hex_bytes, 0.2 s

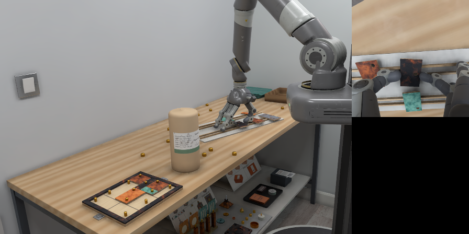R 277 489 1501, 0 100 0, -90 0 -43, 42, tips 0 -34 159, 30 115 165, 0 32 160, -30 113 166. Base. Camera 510, -2 28 96, 100 5 0

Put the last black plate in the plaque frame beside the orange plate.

8008017D4800800800D2B8008008008007EF8018008008008007F180E800800800
